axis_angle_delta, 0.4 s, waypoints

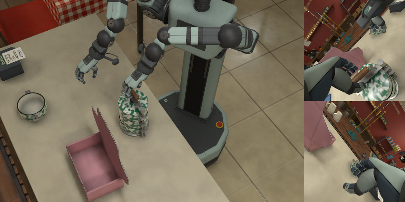R 499 -291 208, 1 -2 -100, 87 -50 2, 35, tips 12 15 104, 18 63 105, 3 63 105, -11 64 102. L 484 -84 251, -6 0 -100, -91 42 5, 39, tips 12 -14 104, 18 -65 105, 4 -66 105, -11 -65 102. Base. Camera 1318 426 1574, -51 -26 -82, -48 88 2

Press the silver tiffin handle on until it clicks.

right position: 0.0 0.0 0.0; rotation: -1.00 -0.06 -0.01 0.1; thumb: 0.0 0.0 0.0; index: 0.0 0.1 0.0; middle: 0.0 0.1 0.0; ring: 0.0 0.0 0.0
left position: -5.2 2.4 4.9; rotation: 0.62 0.72 -0.30 0.1; gripper: 3.8; thumb: 0.0 0.0 0.0; index: 0.0 0.0 0.0; middle: 0.0 0.1 0.0; ring: 0.0 0.0 0.0
base: 0.0 0.0 0.0
